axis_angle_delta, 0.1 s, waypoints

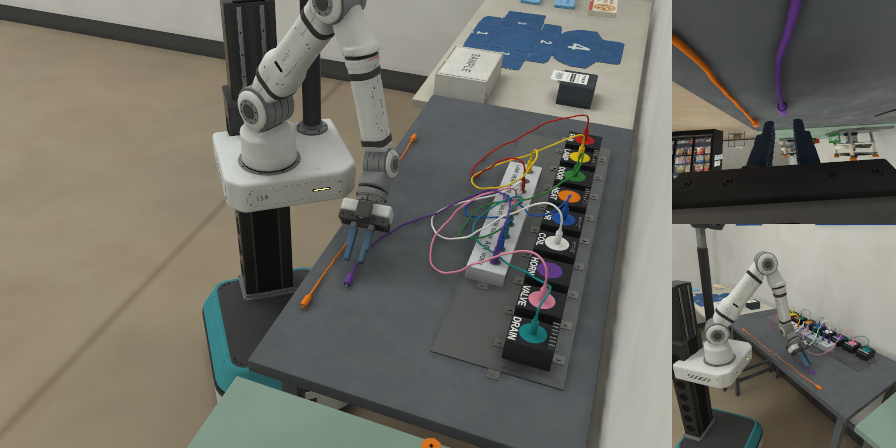R 520 101 44, 67 -46 -58, 56 83 -1, 21. Base. Camera 1651 -252 994, -78 21 -59, 26 96 0

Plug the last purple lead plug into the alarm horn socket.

position: 2.1 -1.6 -1.5; rotation: 0.12 -0.07 -0.99 0.5
base: 0.0 0.0 0.0
